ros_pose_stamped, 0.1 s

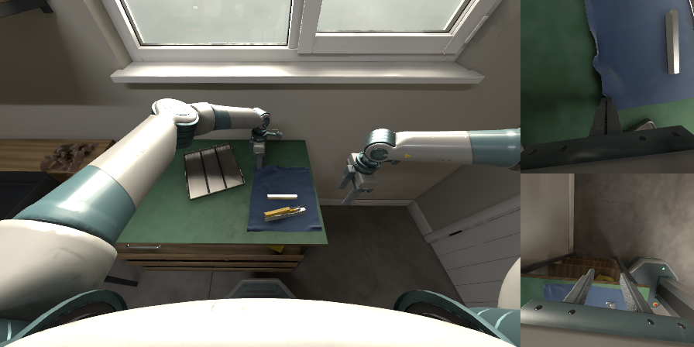R 483 -329 102, 0 0 -100, -100 6 0, 60. L 694 2 23, -11 0 -99, -99 4 11, 1. Base. Head 0 52. Camera 132 -2 689, 61 0 -79, 0 -100 0
right_pose: {position: {x: 0.4828, y: -0.3291, z: 0.1017}, orientation: {x: -0.685, y: 0.728, z: 0.000, w: 0.000}}
right_gripper: {position: 0.0604}
left_pose: {position: {x: 0.6941, y: 0.0017, z: 0.0226}, orientation: {x: 0.691, y: -0.720, z: -0.037, w: 0.039}}
left_gripper: {position: 0.0015}
base: {forward: 0.0000, left: 0.0000, turn_left: 0.000}
head: {pan: 0.001, tilt: 0.908}

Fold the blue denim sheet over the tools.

right_pose: {position: {x: 0.4828, y: -0.3293, z: 0.1016}, orientation: {x: -0.685, y: 0.728, z: 0.000, w: 0.000}}
left_pose: {position: {x: 0.6941, y: 0.0017, z: 0.0226}, orientation: {x: 0.691, y: -0.721, z: -0.037, w: 0.039}}
left_gripper: {position: 0.0000}
base: {forward: 0.0000, left: 0.0001, turn_left: 0.000}
head: {pan: 0.004, tilt: 0.907}
